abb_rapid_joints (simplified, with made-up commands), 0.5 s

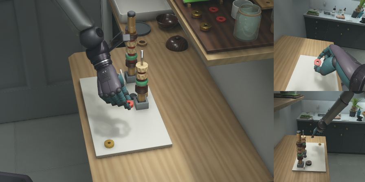R joints -34 49 -28 101 120 -24 -17, 624 3 139, 48 8 -88, 16 -99 0, 15, tips 15 24 124, 15 63 125, 6 44 66, -10 40 59, -21 40 53. Torso joints 766. Base. Camera 815 -1091 1061, -12 78 -62, 99 15 1
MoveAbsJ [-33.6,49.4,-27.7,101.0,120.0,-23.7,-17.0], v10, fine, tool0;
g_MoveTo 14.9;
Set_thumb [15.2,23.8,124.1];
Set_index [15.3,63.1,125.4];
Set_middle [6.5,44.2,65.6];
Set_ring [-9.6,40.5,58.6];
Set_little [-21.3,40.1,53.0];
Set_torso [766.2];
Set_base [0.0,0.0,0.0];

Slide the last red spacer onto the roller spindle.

MoveAbsJ [-39.1,33.5,-23.4,105.8,121.8,-31.2,-28.2], v300, fine, tool0;
g_MoveTo 0.3;
Set_thumb [15.3,33.2,122.1];
Set_index [16.4,52.9,122.4];
Set_middle [6.5,45.2,62.6];
Set_ring [-10.6,41.7,56.2];
Set_little [-21.6,42.1,50.9];
